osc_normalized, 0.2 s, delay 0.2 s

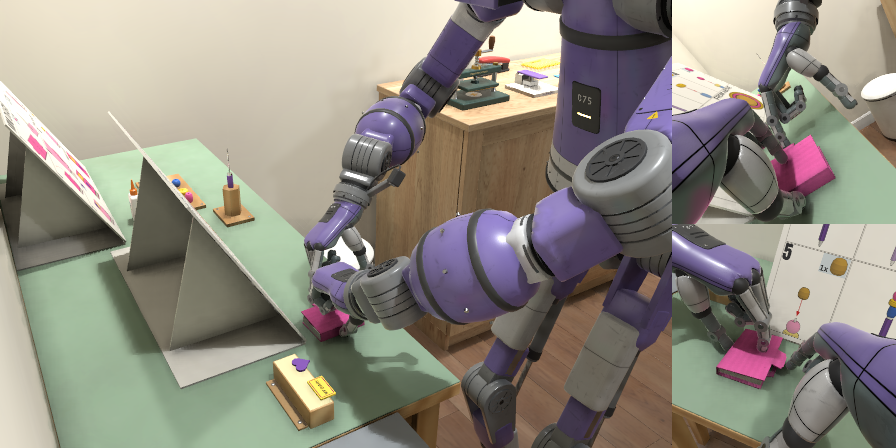R 383 -141 799, -1 38 -93, 100 3 0, 62, tips 15 -6 124, 15 99 125, 6 43 74, -10 40 66. L 434 -69 804, 1 -36 -93, -3 93 -36, 21, tips 16 -21 124, 15 -72 126, 6 -44 74, -10 -40 66. Base. Camera 821 623 1385, -43 -77 -47, -87 49 -1

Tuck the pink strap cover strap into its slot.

[-0.001, 0.024, -0.006, 0.000, 0.000, 0.000, -0.28, 0.000, 0.000, 0.000, 0.000, 0.000, 0.000, 0.000, 0.000, 0.000, 0.000, 0.000, 0.000, 0.000, 0.000, 0.000, 0.000, 0.000, 0.000, 0.56, 0.000, 0.000, 0.000, 0.000, 0.000, 0.000, 0.000, 0.000, 0.000, 0.000, 0.000, 0.000, 0.000, 0.000, 0.000]
